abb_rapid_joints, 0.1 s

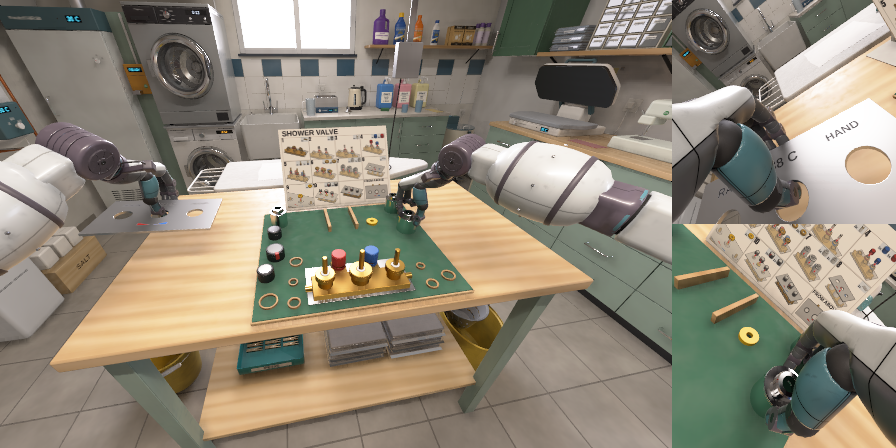R joints 109 57 -75 88 74 -59 16, 871 -360 69, 0 0 -100, 96 27 0, 34, tips 22 20 153, 22 96 155, 9 54 88. L joints 97 49 -50 89 49 -69 32, 924 345 143, 19 0 -98, -98 0 -19, 50, tips 21 -23 153, 30 -93 154, 6 -94 155. Torso joints 388. Base. Head -10 33. Camera 240 -15 478, 83 -14 -55, -17 -99 0
T_ROB_R: MoveAbsJ [108.6,57.5,-74.5,88.1,73.7,-59.1,16.2], vmax, fine, tool0;
T_ROB_R: g_MoveTo 34.1;
T_ROB_R: Set_thumb [21.6,20.4,153.3];
T_ROB_R: Set_index [21.9,96.1,154.7];
T_ROB_R: Set_middle [8.5,53.7,87.6];
T_ROB_L: MoveAbsJ [96.8,49.3,-49.9,89.4,48.9,-69.1,31.7], vmax, fine, tool0;
T_ROB_L: g_MoveTo 50.0;
T_ROB_L: Set_thumb [21.0,-22.7,153.0];
T_ROB_L: Set_index [29.8,-92.6,154.4];
T_ROB_L: Set_middle [5.7,-93.7,154.7];
Set_torso [387.7];
Set_base [0.0,0.0,0.0];
Set_head [-9.9,33.0];

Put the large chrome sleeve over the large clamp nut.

T_ROB_R: MoveAbsJ [110.3,58.3,-75.1,90.9,73.6,-60.6,18.4], vmax, fine, tool0;
T_ROB_R: g_MoveTo 19.3;
T_ROB_R: Set_thumb [22.6,37.3,150.2];
T_ROB_R: Set_index [23.7,79.4,152.7];
T_ROB_R: Set_middle [8.5,53.6,83.7];
T_ROB_L: MoveAbsJ [96.8,49.3,-50.0,89.4,49.2,-69.4,31.7], vmax, fine, tool0;
T_ROB_L: g_MoveTo 35.1;
T_ROB_L: Set_thumb [21.8,-36.6,151.1];
T_ROB_L: Set_index [29.8,-83.5,153.2];
T_ROB_L: Set_middle [5.8,-90.2,153.9];
Set_torso [389.3];
Set_base [0.1,-0.1,0.0];
Set_head [-9.9,33.2];
